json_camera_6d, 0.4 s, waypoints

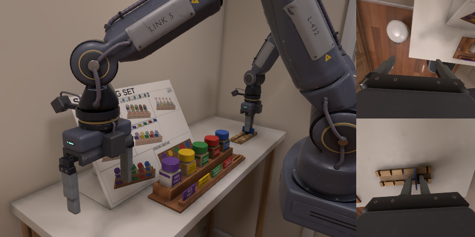R 314 42 1216, -3 96 29, 63 -21 75, 20. L -135 126 488, -3 96 29, 54 -23 81, 110. Base. Camera 427, 3 -96 -29
{"right": {"position": [0.314, 0.042, 1.216], "rotation": [-0.779, -0.208, 0.591, 0.626, -0.206, 0.752], "gripper": 0.020}, "left": {"position": [-0.135, 0.126, 0.488], "rotation": [-0.840, -0.185, 0.510, 0.541, -0.230, 0.809], "gripper": 0.110}, "base": [0.000, 0.000, 0.000]}

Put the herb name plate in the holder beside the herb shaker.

{"right": {"position": [0.314, 0.042, 1.216], "rotation": [-0.779, -0.207, 0.591, 0.626, -0.206, 0.752], "gripper": 0.000}, "left": {"position": [-0.135, 0.126, 0.489], "rotation": [-0.840, -0.185, 0.510, 0.541, -0.231, 0.809], "gripper": 0.110}, "base": [0.000, 0.000, 0.000]}
